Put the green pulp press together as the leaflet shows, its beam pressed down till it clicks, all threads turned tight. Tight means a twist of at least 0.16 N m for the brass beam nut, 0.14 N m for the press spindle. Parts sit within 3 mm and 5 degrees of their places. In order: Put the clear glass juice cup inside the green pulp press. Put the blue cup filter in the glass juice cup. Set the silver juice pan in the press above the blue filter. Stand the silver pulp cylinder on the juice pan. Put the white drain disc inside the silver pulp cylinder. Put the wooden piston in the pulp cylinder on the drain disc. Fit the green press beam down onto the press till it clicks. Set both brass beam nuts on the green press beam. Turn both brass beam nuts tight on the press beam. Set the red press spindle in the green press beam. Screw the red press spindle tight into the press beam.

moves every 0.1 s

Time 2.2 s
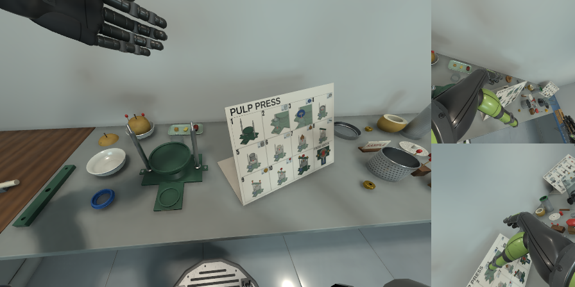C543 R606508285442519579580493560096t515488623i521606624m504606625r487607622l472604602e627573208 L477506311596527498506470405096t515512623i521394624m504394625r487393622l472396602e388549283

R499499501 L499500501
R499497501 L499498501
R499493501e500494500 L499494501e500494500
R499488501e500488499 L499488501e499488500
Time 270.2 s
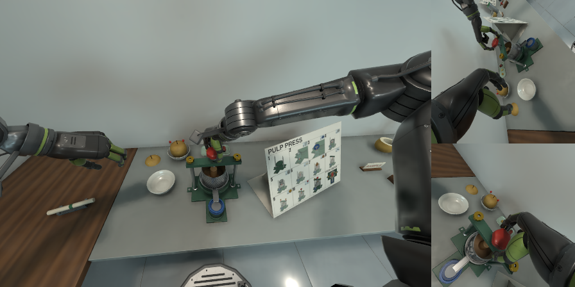C543 R499600337502600500453500589060t515509624i523585625m506584625r490540566l478539559e583528302 L422588315488594532406499467042t516482624i524425625m507425625r490460566l478461560e366557231

R502498501500462501500e520510495
R501499500500465500500
R501499500500466500500e508513501
R501499500500467501500
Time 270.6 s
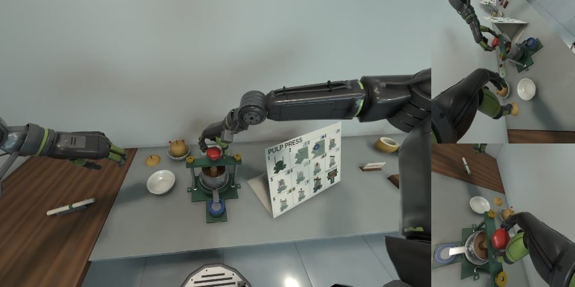C543 R499600337502600500411502545060t515509624i523585625m506584625r490540566l478539559e590533301 L422588314488594532406499467042t516482624i524425625m507425625r490460566l478461560e366557231

R501499500500467501500
R502500499500464500500
R502500499500459500500e488527513
R501499499500456500500
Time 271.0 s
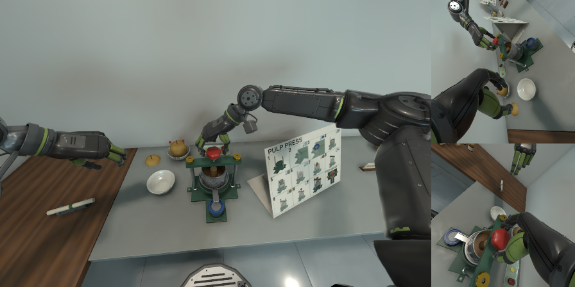C543 R499600337502600499401502490060t515509624i523585625m506584625r490540566l478539559e589545305 L422588314488594532406499467042t516482624i524425625m507425625r490460566l478461560e365557231

R500499499501452500500
R500499498501448500500e459514517
R501499499500446500500
R501499499500446500500e447505512
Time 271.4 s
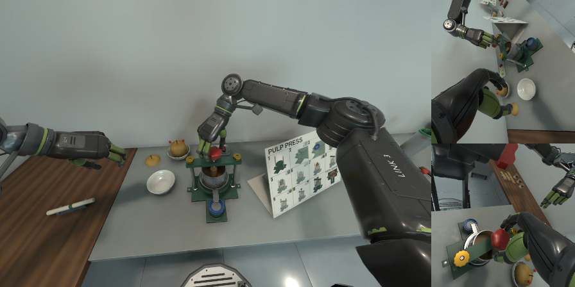C543 R499600337502600500437501423060t515509624i523585625m506584625r490540566l478539559e573552312 L422588314488594532406499467042t516482624i524425625m507425625r490460566l478461560e366557231

R501500499501446500500
R502499499501450499500t500505500i500495500m500495500
R502499499500469499500e468498500
Rt500505500i500495500m500495500
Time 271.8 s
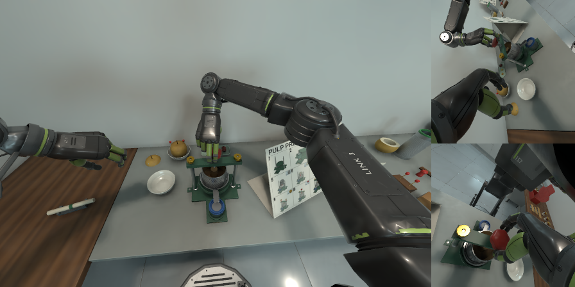C543 R500600337502600499489499401052t515513624i523580625m506580625r490540566l478539559e555553314 L422588314488594532406500467042t516482624i524425625m507425625r490460566l478461560e366557231

Rt500504500i500495500m500495500
R503499499501500499500t500504500i500495500m500495500
Rt500499500i500495500m500495500
Rt500502500i500499500m500498500
